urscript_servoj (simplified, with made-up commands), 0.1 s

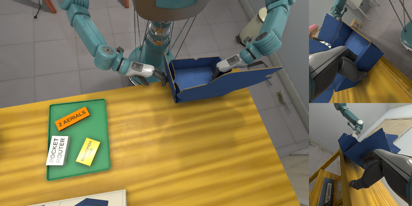R joints 10 39 -18 101 99 -46 -73, 450 -164 856, 30 47 -83, 33 77 55, 70, tips 15 9 124, 23 102 124, 4 86 126. L joints 48 40 -55 97 75 -62 -56, 475 136 844, 22 3 -98, 4 100 4, 9, tips 14 -27 125, 22 -52 125, 4 -51 125. Torso joints 317. Base. Camera 719 -303 1449, -28 19 -94, 23 97 12
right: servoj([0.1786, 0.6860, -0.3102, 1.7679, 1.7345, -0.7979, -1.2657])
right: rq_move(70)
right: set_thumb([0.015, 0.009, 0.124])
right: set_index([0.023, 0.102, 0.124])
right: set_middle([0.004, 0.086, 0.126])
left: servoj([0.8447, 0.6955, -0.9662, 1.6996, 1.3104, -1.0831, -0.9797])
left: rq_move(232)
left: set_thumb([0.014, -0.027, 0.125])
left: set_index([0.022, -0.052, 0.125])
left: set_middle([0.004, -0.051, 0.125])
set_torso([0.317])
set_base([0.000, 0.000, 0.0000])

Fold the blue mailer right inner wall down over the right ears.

right: servoj([0.1121, 0.6724, -0.2077, 1.7070, 1.8777, -0.8432, -1.4003])
right: rq_move(79)
right: set_index([0.023, 0.095, 0.125])
right: set_middle([0.004, 0.085, 0.126])
left: servoj([0.8443, 0.6925, -0.9669, 1.6974, 1.3093, -1.0809, -0.9801])
left: rq_move(255)
left: set_thumb([0.019, -0.061, 0.111])
left: set_index([0.020, -0.035, 0.116])
left: set_middle([0.005, -0.042, 0.120])
set_base([0.000, 0.000, -0.0004])
